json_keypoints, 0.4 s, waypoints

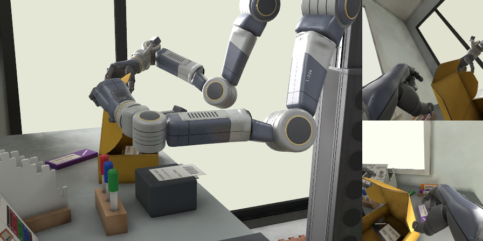R 527 -224 197, 12 71 -69, 94 14 31, 32, tips 15 15 125, 15 79 126, 6 44 75, -10 41 66, -21 39 60. L 573 78 221, 28 -85 -44, -24 39 -89, 39, tips 15 -10 125, 15 -84 126, 6 -44 75, -10 -40 66, -21 -39 59. Base. Camera 614 1130 444, -20 -95 -25, -98 20 0
{"right": {"points": [511.8, -310.2, 280.1, 502.6, -228.0, 189.5, 551.0, -221.0, 205.5], "thumb": [15.4, 14.8, 124.9], "index": [15.2, 79.2, 125.6], "middle": [6.1, 43.6, 74.5], "ring": [-10.1, 40.7, 66.2], "little": [-21.5, 39.4, 59.8]}, "left": {"points": [539.9, 180.2, 273.8, 565.9, 89.3, 194.3, 579.9, 66.5, 246.8], "thumb": [15.1, -10.0, 124.9], "index": [14.7, -84.2, 125.7], "middle": [6.1, -43.5, 74.7], "ring": [-9.7, -40.0, 66.4], "little": [-21.3, -39.1, 59.2]}, "base": [0.0, 0.0, 0.000]}

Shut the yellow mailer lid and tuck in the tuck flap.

{"right": {"points": [520.0, -278.4, 279.5, 510.7, -196.2, 188.9, 559.1, -189.2, 204.9], "thumb": [15.5, 15.0, 124.8], "index": [15.2, 79.1, 125.7], "middle": [6.0, 43.6, 74.6], "ring": [-10.1, 40.7, 66.3], "little": [-21.2, 39.5, 59.8]}, "left": {"points": [520.7, 164.7, 267.8, 546.7, 73.9, 188.2, 560.7, 50.9, 241.0], "thumb": [15.2, -9.6, 124.9], "index": [14.8, -84.4, 125.7], "middle": [6.1, -43.5, 74.8], "ring": [-9.8, -40.1, 66.2], "little": [-21.1, -39.1, 59.1]}, "base": [-0.1, 0.2, 0.000]}
